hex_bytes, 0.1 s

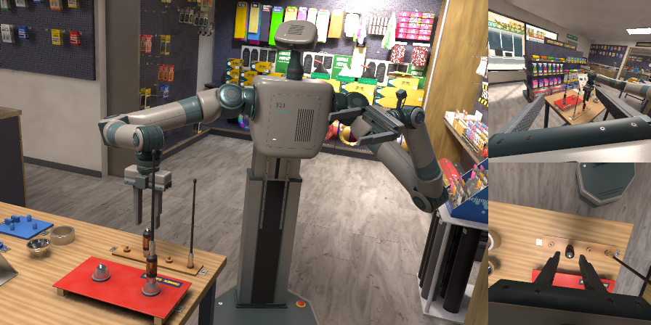R -241 572 1133, 0 100 0, 96 0 -29, 48. L 324 252 1198, -88 12 -46, -47 -30 83, 128. Base. Camera 695, 3 30 95, 100 -8 0

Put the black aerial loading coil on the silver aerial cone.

7FE7FF85C8008008009F8800800800800800800000800800800
